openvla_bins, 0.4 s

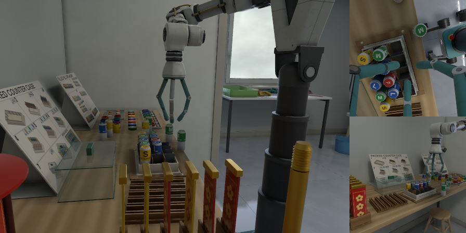R -7 8 915, -3 98 20, 82 13 -55, 37, tips 0 -25 199, 21 13 199, -22 12 199. Base. Camera 349, 2 -98 -21

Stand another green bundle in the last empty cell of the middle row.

149 139 169 130 128 127 54 128 128 128 128 128 128 128 128 128 128 128 128
